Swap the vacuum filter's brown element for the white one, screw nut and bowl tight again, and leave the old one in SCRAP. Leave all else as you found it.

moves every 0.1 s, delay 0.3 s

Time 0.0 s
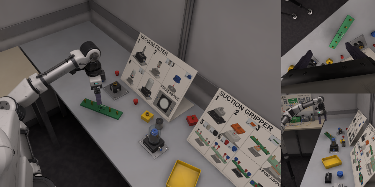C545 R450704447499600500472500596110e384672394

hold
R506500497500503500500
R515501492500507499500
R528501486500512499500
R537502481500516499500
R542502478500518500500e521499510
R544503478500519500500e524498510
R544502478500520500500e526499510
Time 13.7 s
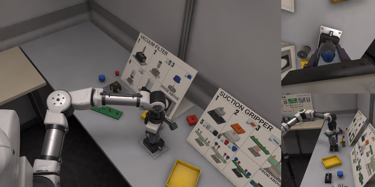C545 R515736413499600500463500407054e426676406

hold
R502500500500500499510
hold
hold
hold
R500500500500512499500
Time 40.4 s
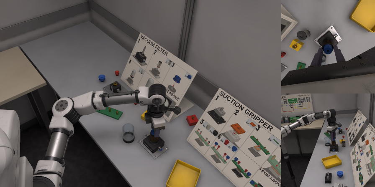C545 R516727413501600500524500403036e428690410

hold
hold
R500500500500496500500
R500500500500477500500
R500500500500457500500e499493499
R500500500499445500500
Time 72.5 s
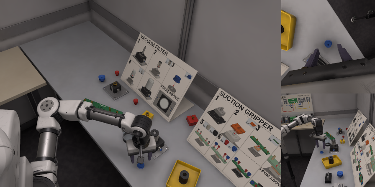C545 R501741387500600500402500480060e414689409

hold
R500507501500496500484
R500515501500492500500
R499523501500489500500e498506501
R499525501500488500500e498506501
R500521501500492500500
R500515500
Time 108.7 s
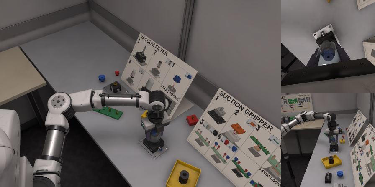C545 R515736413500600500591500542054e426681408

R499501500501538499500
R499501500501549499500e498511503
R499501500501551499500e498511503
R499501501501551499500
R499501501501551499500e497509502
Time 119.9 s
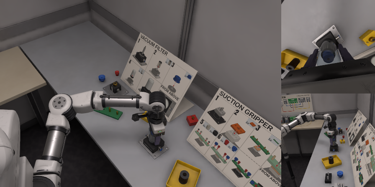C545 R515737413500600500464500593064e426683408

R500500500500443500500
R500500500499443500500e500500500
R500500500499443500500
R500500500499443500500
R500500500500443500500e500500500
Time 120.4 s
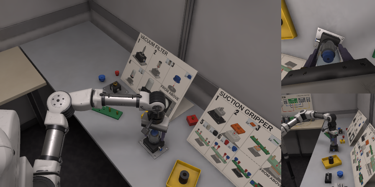C545 R516736413500600500402500521064e426678407

R500500500499443500500
R500500500499444500500
R500500501499455500500
R500500500500476500500
R500500500
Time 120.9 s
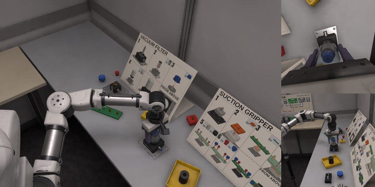C545 R516737413500600499429500430064e426678407

hold
R500500500500500500460
R500500500500500500460
R500500500500500500460
R500500500
R500500500500500500460
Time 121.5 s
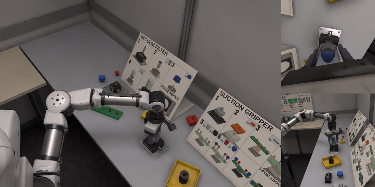C545 R515736413501600500453500412064e426676406

R500500500500500500490
R500500500500512500490e500500500
R500500500500533500490
R500500500500549500500e500511504
R500500500501556500500
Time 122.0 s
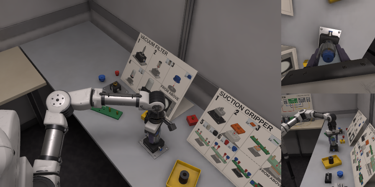C545 R516736413500600500454500411053e426676406

R500500500501557500500e500513504
R500500500501557500500e500511503
R500500500501556499500
R500501500501556499500e499509502
R500501500501557499500
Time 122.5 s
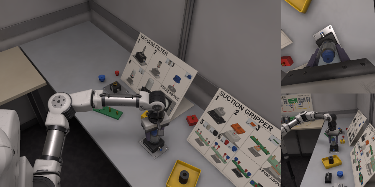C545 R515736413500600499405499469053e426681408

R500501500501557499500
R500501500501557498500e499511503
R500501500501557498500
R501501500501557498500e499509502
R501501500500556498500
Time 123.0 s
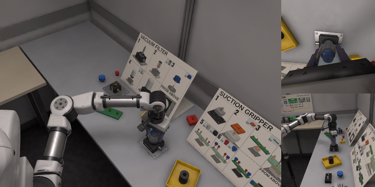C545 R515737413498600499422499562053e427687409

R501501500500556498500e498507501
R501501500500557498500
R500501500500557498500e498507501
R500501500500557498500
R500501500500557498500e497507501
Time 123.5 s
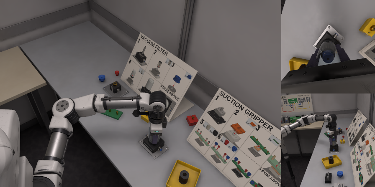C545 R515737413498600500508500600053e428691410

R501501499499557498500
R501501499499556499500
R500501499499556499500e497507501
R500501499499557499500
R500501499499557499500e499507501
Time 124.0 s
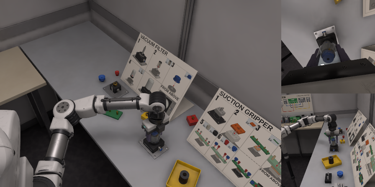C545 R515737413499600501588501548053e428694410

R500501499499557499500e498497500
R500501499499557499500e496490499
R500501499499551499500
R500501499499541499500
R500501499499534499500e498503500
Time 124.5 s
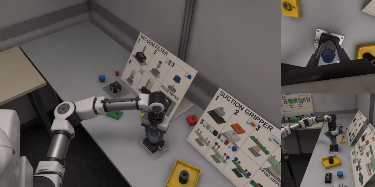C545 R516737413500600501589501454053e428696411

R500501499499532499500
R500501499499525499500
R500500499500515500490
R500500499499506499490
R500500500499503499490
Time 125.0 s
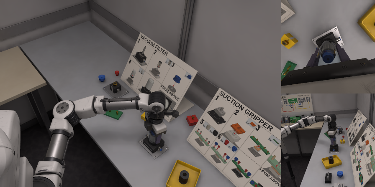C545 R516737413500600501538501408054e427695410

hold
hold
hold
R500500499499502500520
hold
R500500500
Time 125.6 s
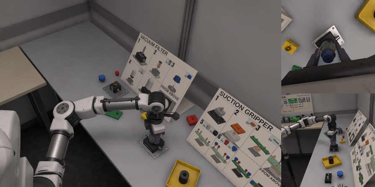C545 R516737413500600501528501404054e427696411

hold
R500495500
R500486500
R500472500
R500460500e503474496
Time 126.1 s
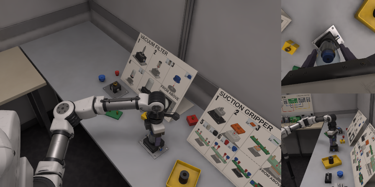C545 R516737413500600500526500404074e427696411

R498452498500500500536e502466494
R493449494e497466493
R484456487e489475494
R473467480e477483495
R469479478500500500500
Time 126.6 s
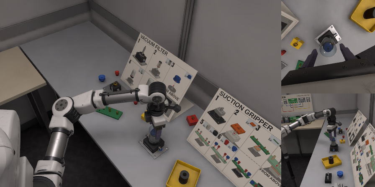C545 R515722413500600500526500404074e428687409

R473486481
R482492487
hold
hold
hold
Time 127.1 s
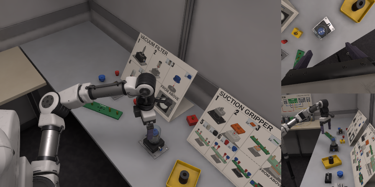C545 R504706404501600500526500404110e419679407

hold
hold
hold
hold
hold
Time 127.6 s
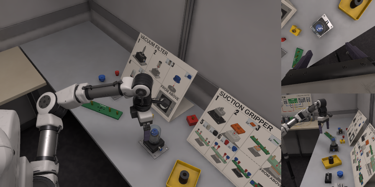C545 R502706403500600500526500404110e417679407

hold
hold
hold
hold
hold
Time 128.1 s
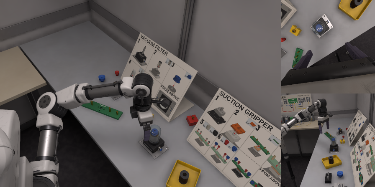C545 R502706403500600500526500404110e417679407

done
